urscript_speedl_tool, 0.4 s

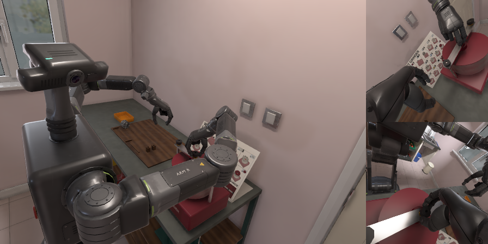R 103 522 781, -1 100 1, -99 -1 15, 23, tips 16 28 124, 24 66 125, 6 66 125, -10 43 56, -22 42 51. L -72 465 960, 0 100 0, -99 0 -15, 41, tips 15 -19 124, 24 -75 126, 7 -75 125, -10 -40 66, -22 -39 60. Base. Camera 812, 4 43 90, 100 -8 0

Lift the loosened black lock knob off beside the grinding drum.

speedl(in_tool([-0.001, -0.001, -0.017, 0.00, 0.00, -0.45]), a=5) # right
rq_move(232) # right
set_thumb([-0.003, -0.001, -0.002]) # right
set_index([0.000, 0.000, 0.000]) # right
set_middle([0.000, 0.000, 0.000]) # right
set_ring([0.000, 0.000, 0.000]) # right
set_little([0.000, 0.000, 0.000]) # right
speedl(in_tool([-0.001, 0.001, 0.000, 0.00, 0.00, 0.00]), a=5) # left
rq_move(146) # left
set_thumb([0.000, 0.000, 0.000]) # left
set_index([0.000, 0.000, 0.000]) # left
set_middle([0.000, 0.000, 0.000]) # left
set_ring([0.000, 0.000, 0.000]) # left
set_little([0.000, 0.000, 0.000]) # left
set_base([0.000, 0.000, 0.000])
